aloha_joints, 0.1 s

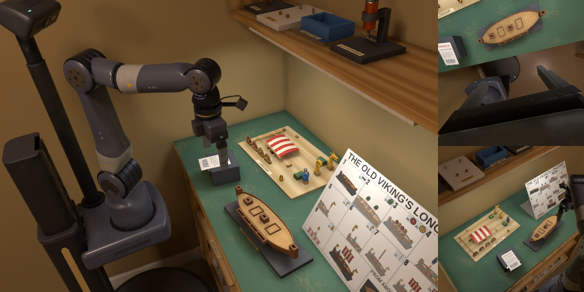R joints 45 7 78 0 95 -44, 313 -245 344, 0 0 -100, 0 -100 0, 110. Torso joints 499. Base. Camera 73 -987 891, 27 79 -56, 91 -39 -12
[0.777, 0.123, 1.364, 0.000, 1.655, -0.776, 1.00, 0.499, 0.000, 0.000, 0.000]

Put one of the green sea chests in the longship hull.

[0.777, 0.123, 1.364, 0.000, 1.654, -0.776, 1.00, 0.499, 0.018, 0.016, -0.035]
